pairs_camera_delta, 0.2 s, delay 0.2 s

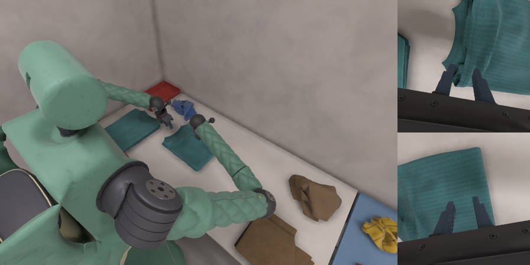R 37 43 1318, 20 46 86, 75 50 -44, 33. L -192 -43 1395, 23 58 78, 74 42 -53, 33. Base. Camera 1124, 0 -68 -73

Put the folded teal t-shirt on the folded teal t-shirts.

R: position x=-3 y=+63 z=-42 rotation rx=+3.2 ry=-1.6 rz=+1.6 grip=+7 | L: position x=+82 y=-25 z=+28 rotation rx=+0.8 ry=-3.9 rz=+3.1 grip=+4 | base forward=+0 left=+0 turn_left=+0.0
